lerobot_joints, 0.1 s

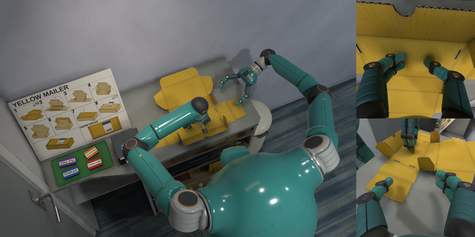R joints 58 51 -49 59 133 -83 -20, 506 -181 897, -18 86 -48, 93 30 20, 90, tips 0 -57 146, 12 50 146, -12 51 147. L joints 75 32 -67 102 63 -91 -9, 440 18 869, 18 -2 -98, 1 100 -2, 37, tips 0 25 144, 12 -28 144, -12 -30 146. Torso joints 480. Base. Camera -247 338 2332, 45 -16 -88, -39 -92 -4
{"right_j1.pos": 58.3, "right_j2.pos": 50.8, "right_j3.pos": -49.1, "right_j4.pos": 58.9, "right_j5.pos": 133.2, "right_j6.pos": -82.6, "right_j7.pos": -19.7, "right_grip.pos": 72, "right_thumb_x.pos": 0.0, "right_thumb_y.pos": -57.0, "right_thumb_z.pos": 145.7, "right_index_x.pos": 11.5, "right_index_y.pos": 49.6, "right_index_z.pos": 146.4, "right_middle_x.pos": -11.5, "right_middle_y.pos": 51.2, "right_middle_z.pos": 146.7, "left_j1.pos": 75.4, "left_j2.pos": 32.2, "left_j3.pos": -66.7, "left_j4.pos": 101.8, "left_j5.pos": 63.2, "left_j6.pos": -90.7, "left_j7.pos": -9.2, "left_grip.pos": 29, "left_thumb_x.pos": 0.0, "left_thumb_y.pos": 25.0, "left_thumb_z.pos": 143.9, "left_index_x.pos": 11.5, "left_index_y.pos": -27.7, "left_index_z.pos": 144.1, "left_middle_x.pos": -11.5, "left_middle_y.pos": -29.9, "left_middle_z.pos": 146.2, "t1.pos": 480.0, "forward.pos": 0.0, "left.pos": 0.0, "turn_left.pos": 0.0}

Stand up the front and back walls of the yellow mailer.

{"right_j1.pos": 59.1, "right_j2.pos": 53.4, "right_j3.pos": -49.1, "right_j4.pos": 64.6, "right_j5.pos": 129.6, "right_j6.pos": -79.3, "right_j7.pos": -19.8, "right_grip.pos": 58, "right_thumb_x.pos": 0.0, "right_thumb_y.pos": -49.0, "right_thumb_z.pos": 145.7, "right_index_x.pos": 11.5, "right_index_y.pos": 37.5, "right_index_z.pos": 146.4, "right_middle_x.pos": -11.5, "right_middle_y.pos": 39.2, "right_middle_z.pos": 146.7, "left_j1.pos": 74.9, "left_j2.pos": 32.1, "left_j3.pos": -67.6, "left_j4.pos": 101.2, "left_j5.pos": 62.2, "left_j6.pos": -90.6, "left_j7.pos": -9.2, "left_grip.pos": 35, "left_thumb_x.pos": 0.0, "left_thumb_y.pos": 31.0, "left_thumb_z.pos": 145.6, "left_index_x.pos": 11.5, "left_index_y.pos": -29.7, "left_index_z.pos": 146.0, "left_middle_x.pos": -11.5, "left_middle_y.pos": -30.2, "left_middle_z.pos": 146.2, "t1.pos": 479.2, "forward.pos": 0.0, "left.pos": 0.0, "turn_left.pos": 0.0}
